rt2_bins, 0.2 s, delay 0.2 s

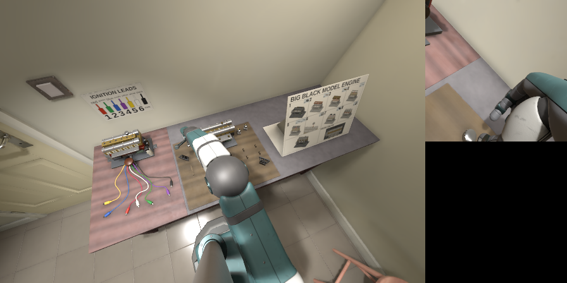R -33 710 952, 0 0 -100, -11 99 0, 12, tips 16 27 123, 16 65 124, 6 44 73. Base. Head 71 60. Camera -38 237 1709, 17 47 -87, 94 -33 0

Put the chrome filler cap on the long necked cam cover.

0 128 128 128 128 128 128 206 128 128 128 128 128 128 128 128 128 128 128 128 128 128
